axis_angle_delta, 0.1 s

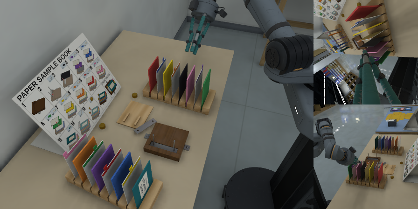R 492 -213 222, 23 70 -67, 13 -71 -70, 23. Base. Camera 514 709 832, 9 -69 -72, -99 -13 0

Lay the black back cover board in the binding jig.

position: -0.3 -2.2 -2.4; rotation: 0.26 -0.48 0.84 8.7
base: 0.0 0.0 0.0
